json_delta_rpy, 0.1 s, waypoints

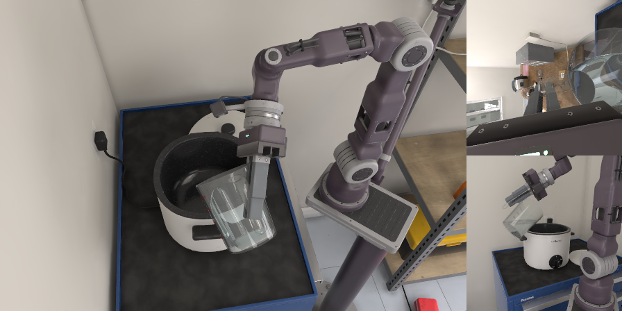R 182 349 330, -40 74 -53, 56 -26 -79, 10. Camera 5 650 932, 36 -50 -79, -81 -59 0

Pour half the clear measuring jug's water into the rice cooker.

{"arm": {"position": {"x": 14.7, "y": -6.4, "z": 11.2}, "rotation": {"roll": 2.6, "pitch": 5.2, "yaw": 0.0}, "grip": 0.00}}
